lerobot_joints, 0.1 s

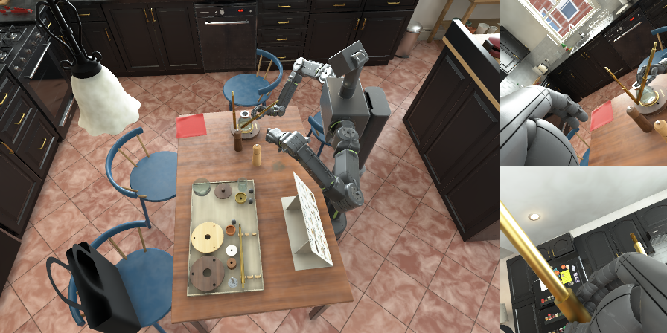R joints 45 63 -101 98 75 68 38, 465 -204 237, 48 87 -5, 68 -34 65, 12, tips 12 25 105, 18 49 105, 4 50 105, -11 50 103, -23 47 92. L joints 94 86 -57 119 128 -72 -19, 384 259 546, 13 -22 -97, -48 84 -26, 67, tips 13 1 105, 20 -79 105, 6 -79 105, -9 -34 55, -18 -33 50. Torso joints 814. Base. Camera 466 1079 1516, 2 -58 -81, -100 -2 0
{"right_j1.pos": 44.9, "right_j2.pos": 62.9, "right_j3.pos": -101.2, "right_j4.pos": 98.0, "right_j5.pos": 74.6, "right_j6.pos": 67.8, "right_j7.pos": 38.2, "right_grip.pos": 15, "right_thumb_x.pos": 11.7, "right_thumb_y.pos": 25.0, "right_thumb_z.pos": 104.5, "right_index_x.pos": 18.3, "right_index_y.pos": 49.4, "right_index_z.pos": 105.1, "right_middle_x.pos": 4.3, "right_middle_y.pos": 50.3, "right_middle_z.pos": 105.3, "right_ring_x.pos": -10.7, "right_ring_y.pos": 50.3, "right_ring_z.pos": 102.8, "right_little_x.pos": -23.5, "right_little_y.pos": 46.6, "right_little_z.pos": 92.1, "left_j1.pos": 93.7, "left_j2.pos": 86.1, "left_j3.pos": -57.1, "left_j4.pos": 118.6, "left_j5.pos": 127.5, "left_j6.pos": -72.3, "left_j7.pos": -19.3, "left_grip.pos": 83, "left_thumb_x.pos": 12.7, "left_thumb_y.pos": 0.8, "left_thumb_z.pos": 104.5, "left_index_x.pos": 19.5, "left_index_y.pos": -78.7, "left_index_z.pos": 105.3, "left_middle_x.pos": 5.8, "left_middle_y.pos": -79.3, "left_middle_z.pos": 104.8, "left_ring_x.pos": -8.7, "left_ring_y.pos": -34.2, "left_ring_z.pos": 55.1, "left_little_x.pos": -18.2, "left_little_y.pos": -33.0, "left_little_z.pos": 49.7, "t1.pos": 814.0, "forward.pos": 0.0, "left.pos": 0.0, "turn_left.pos": 0.0}

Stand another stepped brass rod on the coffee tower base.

{"right_j1.pos": 42.0, "right_j2.pos": 63.0, "right_j3.pos": -99.7, "right_j4.pos": 101.6, "right_j5.pos": 85.5, "right_j6.pos": 67.8, "right_j7.pos": 35.7, "right_grip.pos": 0, "right_thumb_x.pos": 12.6, "right_thumb_y.pos": 43.9, "right_thumb_z.pos": 97.5, "right_index_x.pos": 17.4, "right_index_y.pos": 44.4, "right_index_z.pos": 103.2, "right_middle_x.pos": 4.3, "right_middle_y.pos": 42.1, "right_middle_z.pos": 101.4, "right_ring_x.pos": -10.3, "right_ring_y.pos": 48.2, "right_ring_z.pos": 101.9, "right_little_x.pos": -23.4, "right_little_y.pos": 46.6, "right_little_z.pos": 92.1, "left_j1.pos": 93.7, "left_j2.pos": 86.1, "left_j3.pos": -57.2, "left_j4.pos": 118.7, "left_j5.pos": 127.5, "left_j6.pos": -72.3, "left_j7.pos": -19.4, "left_grip.pos": 83, "left_thumb_x.pos": 12.7, "left_thumb_y.pos": 1.0, "left_thumb_z.pos": 104.5, "left_index_x.pos": 19.4, "left_index_y.pos": -78.6, "left_index_z.pos": 105.3, "left_middle_x.pos": 5.8, "left_middle_y.pos": -79.4, "left_middle_z.pos": 104.9, "left_ring_x.pos": -8.7, "left_ring_y.pos": -34.2, "left_ring_z.pos": 55.2, "left_little_x.pos": -18.1, "left_little_y.pos": -33.1, "left_little_z.pos": 49.6, "t1.pos": 814.2, "forward.pos": 0.0, "left.pos": 0.0, "turn_left.pos": 0.0}
